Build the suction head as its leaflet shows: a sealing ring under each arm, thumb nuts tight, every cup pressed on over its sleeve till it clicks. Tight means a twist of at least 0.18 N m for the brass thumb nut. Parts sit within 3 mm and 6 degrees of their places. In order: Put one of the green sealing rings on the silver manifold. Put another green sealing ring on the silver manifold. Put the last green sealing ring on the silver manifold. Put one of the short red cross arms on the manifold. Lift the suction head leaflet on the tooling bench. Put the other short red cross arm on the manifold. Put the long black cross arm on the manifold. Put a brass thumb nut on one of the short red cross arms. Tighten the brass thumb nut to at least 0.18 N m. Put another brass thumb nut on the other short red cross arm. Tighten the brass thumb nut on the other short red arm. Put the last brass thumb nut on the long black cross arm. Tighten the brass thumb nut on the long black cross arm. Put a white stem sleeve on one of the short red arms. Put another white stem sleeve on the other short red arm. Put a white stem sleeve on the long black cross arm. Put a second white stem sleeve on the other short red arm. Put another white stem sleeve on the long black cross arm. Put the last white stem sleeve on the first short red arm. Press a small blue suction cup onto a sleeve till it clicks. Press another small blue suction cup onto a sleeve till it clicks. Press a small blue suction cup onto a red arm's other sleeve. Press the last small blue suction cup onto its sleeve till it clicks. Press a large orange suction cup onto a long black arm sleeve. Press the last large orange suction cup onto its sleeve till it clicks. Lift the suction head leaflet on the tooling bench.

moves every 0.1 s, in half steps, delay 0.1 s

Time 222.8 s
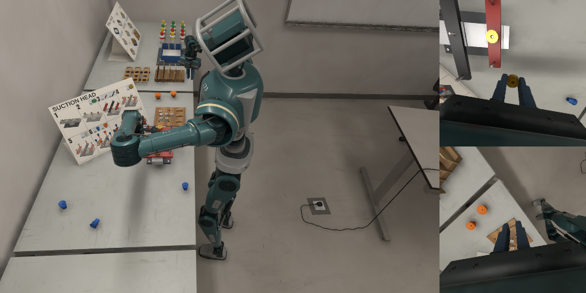C546 R474734613500600500594500466014e547671630 L425746472500600500491500400023e438665405

L537490579503424500500e472492573
L537494582501426499500
L539504588501432499500
L541512589501442501500
L534526574501462501500
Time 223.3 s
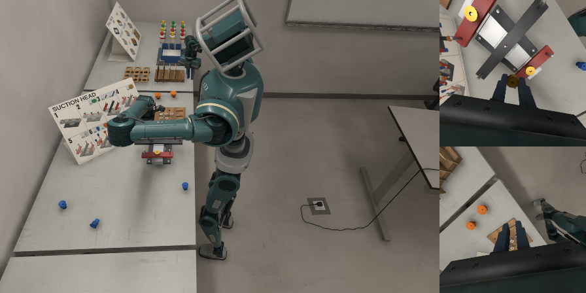C546 R474734613500600500594500466014e547671630 L435744494500600500556500417023e430664426

L524538552501478499500
L511536525501490499500
L503526508
L501514501
hold
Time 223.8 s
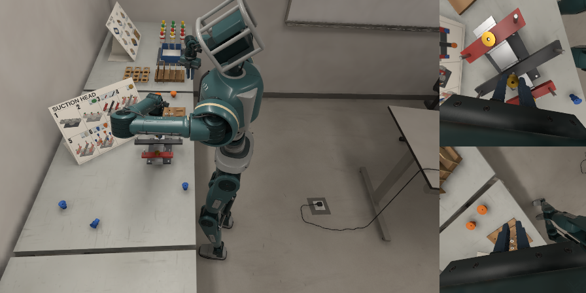C546 R474734613500600500594500466014e547671630 L441752508500600500575500434023e428670439

hold
hold
L500500497
L500504497
L500506497
L501508499
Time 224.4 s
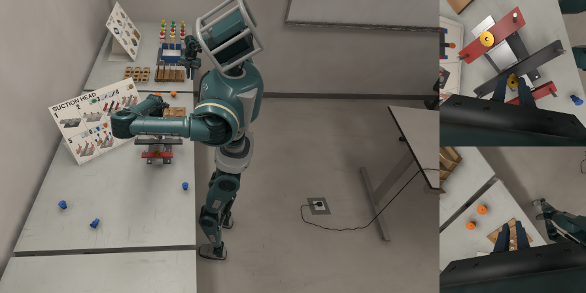C546 R474734613500600500594500466014e547671630 L442753508500600500575500434023e428671439

L501508499
L500510500
L500510500
L500510500
L500510500
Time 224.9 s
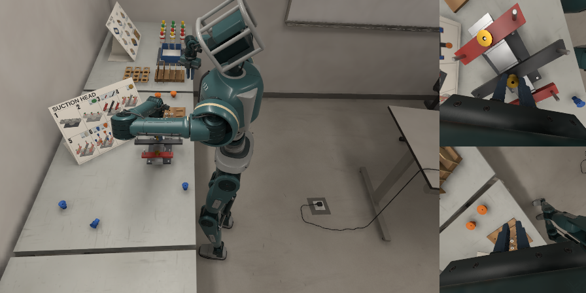C546 R474734613500600500594500466014e547671630 L442756508500600500575500434023e428672439

L500510500
L500510500e500498508
L500508500e500500506
L500506500e500500503
Le500502503
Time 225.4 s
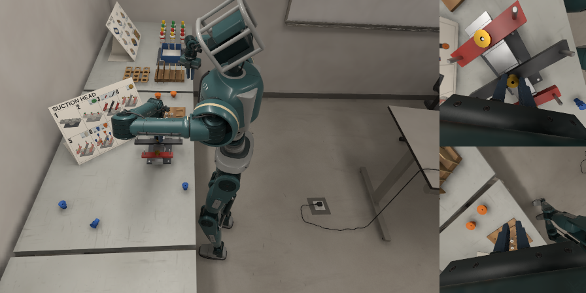C546 R474734613500600500594500466014e547671630 L442758508500600500575500434023e428673440

hold
L500500500
hold
hold
hold
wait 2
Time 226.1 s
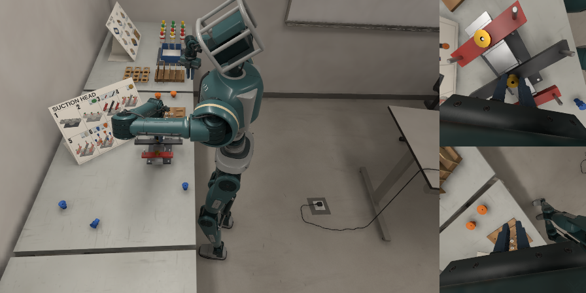C546 R474734613500600500594500466014e547671630 L442758508500600500575500434023e428673440

L500500500499546501500
L500500500499594501500
L500500500499614501500
L500500500499616501500e500486508
L500500500499616501500
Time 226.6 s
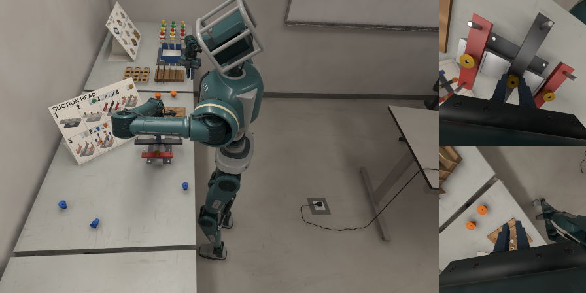C546 R474734613500600500594500466014e547671630 L442758508500600500530500405023e428672441

L501500501499616501500
L501500501499616501500
L501500501499616501500e500484508
L501500501499616501500
L503500500499616501500
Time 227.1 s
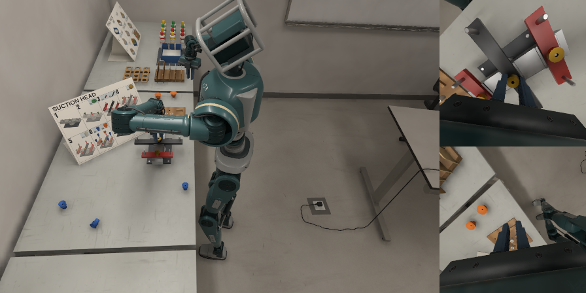C546 R474734613500600500594500466014e547671630 L442758508500600500423500436023e428669442

L503500500499616501500
L503500500499618501500
L503500500499618501500
L503500500499616501500e501488513
L503500500499616501500
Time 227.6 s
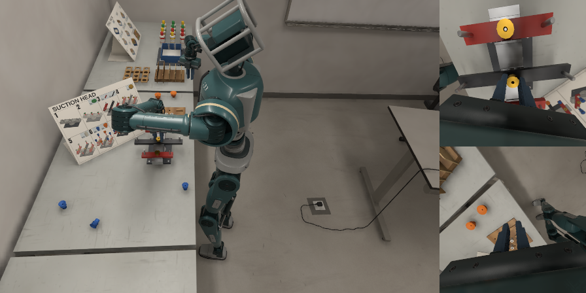C546 R474734613500600500594500466014e547671630 L442758508500600500407500538023e428667443

L503500500499616501500
L501500499499616501500
L501500499499616501500
L501500499499616501500
L501500499499616501500
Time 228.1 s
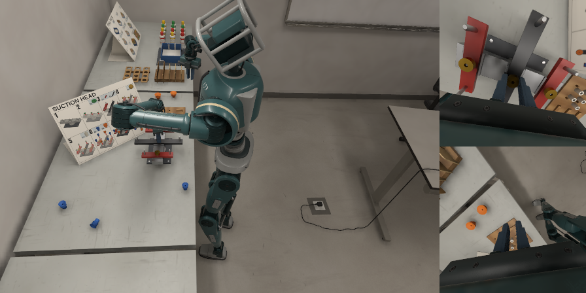C546 R474734613500600500594500466014e547671630 L442758508500600500489500599023e428665444

L501500499499616501500e501490507
L501500499497616503500
L501500499497616503500
L501500499497616500500
L500500497497616500500
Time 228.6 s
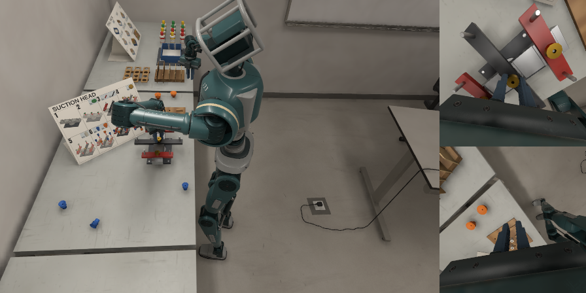C546 R474734613500600500594500466014e547671630 L442758508500600501582500557023e428664445

L499500499497602500510e501492507
L501500499497520500500
L500500500499432501500
L500500500500388500500
L500500500500380500500
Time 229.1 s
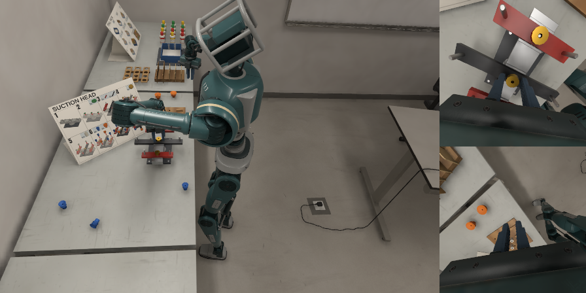C546 R474734613500600500594500466014e547671630 L442758508500600500591500542033e429663445

L500500500500378500500e500502503
L500500500501380501500
L500500500501380501500
L501500499501380499500
L500500500501378499500e500502497
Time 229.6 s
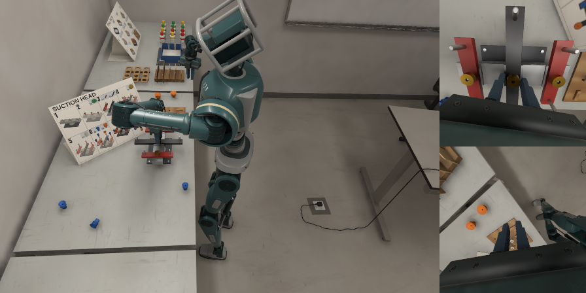C546 R474734613500600500594500466014e547671630 L442758508500600499502501600033e428665445

L500500503501378501500
L500500503501380501500
L501500501501380499500
L499500499501380499500
L500500500500380500500
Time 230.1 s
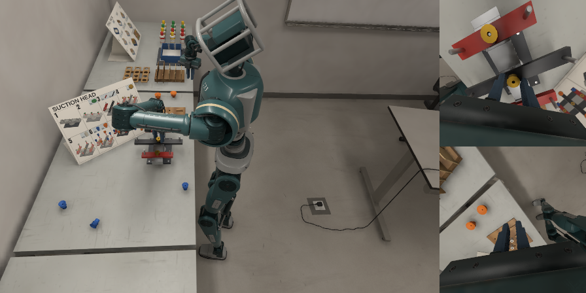C546 R474734613500600500594500466014e547671630 L442758508500600500416500555033e428666444

L499500501501380501500e500506500
L499500501501380501500
L500500500501380499500
L500500500501380499500e500506497
L499500499500380500500
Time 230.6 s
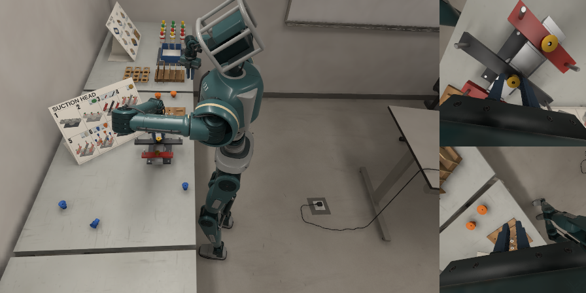C546 R474734613500600500594500466014e547671630 L442758508501600500420501440033e428669442

L499500499500380500500
L500500500500380500500
L500500500500380500500e500508497
L500500500501380501500
L500500500501380501500
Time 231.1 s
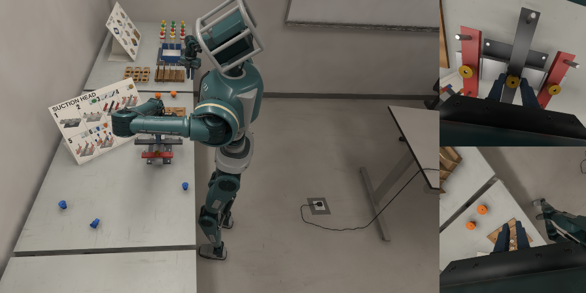C546 R474734613500600500594500466014e547671630 L442758508500600500518500402033e428671441

L501500499501378499500e500510492
L500500497501394499481
L500500500500478500500
L500502500499568501500
L501502501499612501500e500486508
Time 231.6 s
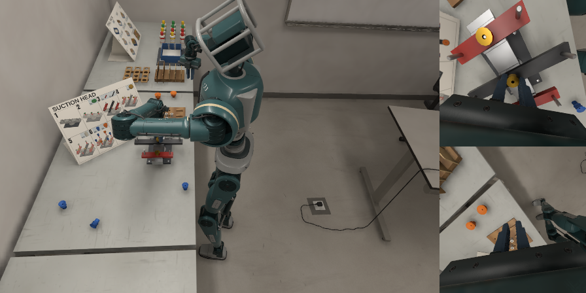C546 R474734613500600500594500466014e547671630 L442758508500600500573500432024e428673440

L501502501497622500500
L501502501497622500500
L501502501500620500500
L503502500500620500500e500486506
L503502500497620500500
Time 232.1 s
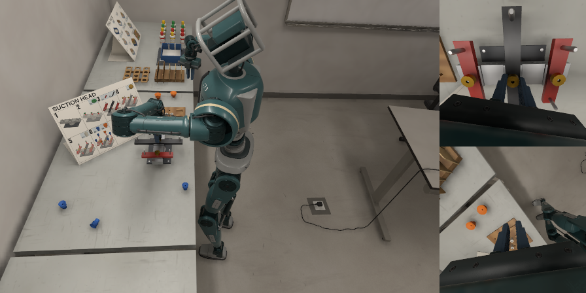C546 R474734613500600500594500466014e547671630 L441758508500600501472501404023e428671441

L503502500497622500500
L503500500499622501500
L503500500499620501500
L503500500497620500500
L503500500499622501500e501488513
